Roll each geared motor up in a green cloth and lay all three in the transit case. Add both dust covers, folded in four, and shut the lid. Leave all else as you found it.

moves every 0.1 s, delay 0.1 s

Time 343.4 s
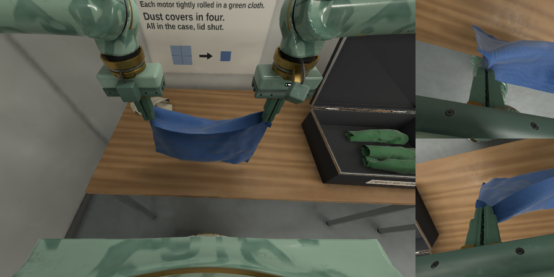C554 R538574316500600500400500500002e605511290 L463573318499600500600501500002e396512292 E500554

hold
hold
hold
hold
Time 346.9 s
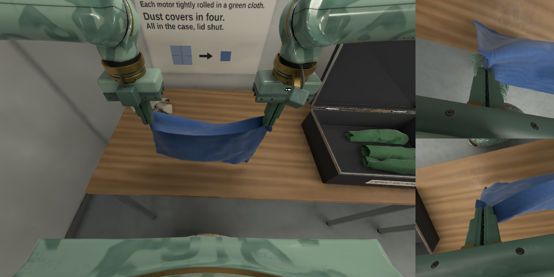C554 R538577315500600496400500501002e605512291 L463576317500600496600500500002e396514293 E500554

R501504497498500500500 L499505497497500500500
R502504496498500500500 L498505496
R502505496497500500500 L498504496498500500500e499506501
R502505496e502508501 L499504496498500500500e497507501
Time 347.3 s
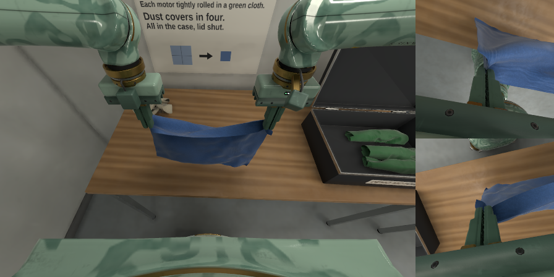C554 R539579313500600493400500501002e606513291 L462578315500600492600500500002e395515293 E500554

R501503498499500500500e502507501 L499503498
Re501502500 L500501499499500500500
hold
hold
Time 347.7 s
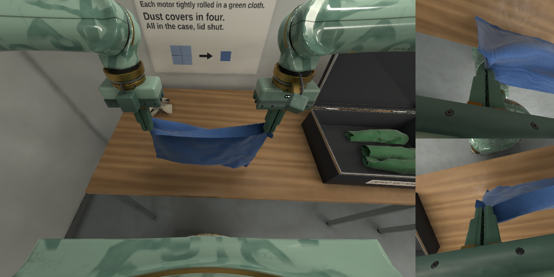C554 R540580313500600491400500501002e606515291 L462579315500600490600500500002e395517293 E500554

hold
hold
hold
hold
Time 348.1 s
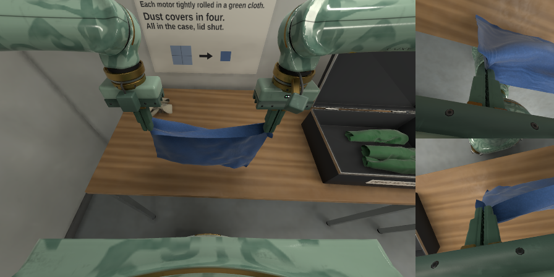C554 R539580313500600491400500501002e606515291 L462579315500599490600500500002e395517293 E500554

hold
hold
R500506498498500500500 L499506498499500500500
R500512497497500500500 L499512497498500500500
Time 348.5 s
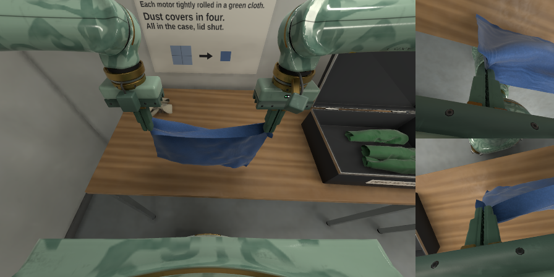C554 R539580313500600491400500501002e606515291 L462579315500599490600500500002e395517293 E500554

R499514497496500500500 L500515496497500500500
R500513498496500500500 L500514497497500500500
R500512501 L500513501
R500510505 L500510506
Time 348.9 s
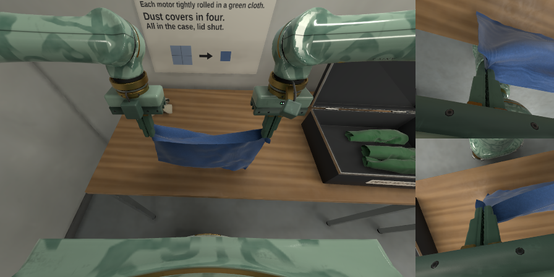C554 R539586312500599485400500501002e606519293 L462585313500599486600500500002e395520294 E500554

R500510508 L500510508
R500510510 L500509509
R500509515 L499509514
R500508520 L499509520
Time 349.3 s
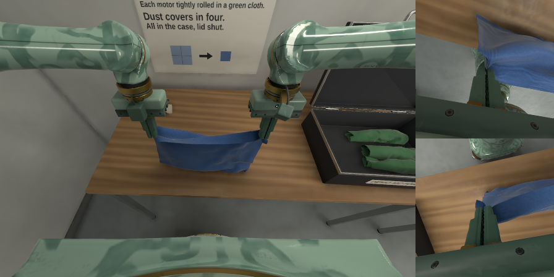C554 R539590315500599484400500501002e604522294 L462589317500599485600500500002e396524296 E500554

R500508522 L500509523
R500509523 L500509523
R500509524 L500509524
R500509525 L500509525
